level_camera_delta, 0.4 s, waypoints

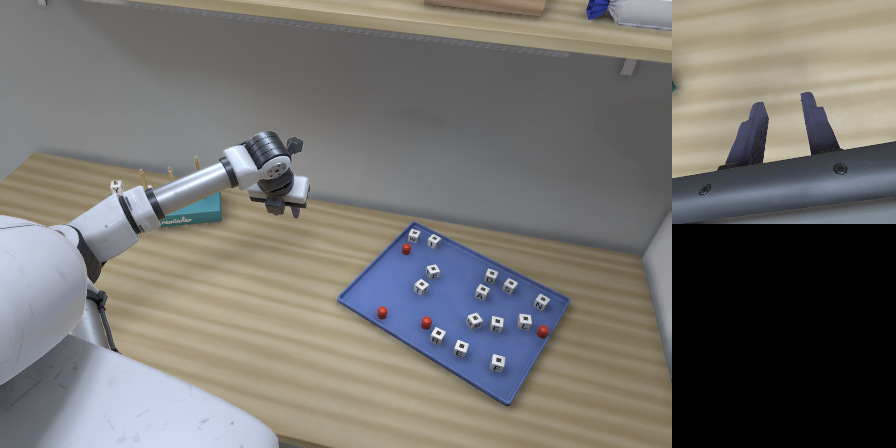R -92 747 845, 7 91 40, 98 0 -18, 32. Base. Camera 867, 1 68 73, 100 -2 0

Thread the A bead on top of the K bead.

R648526452500519500500
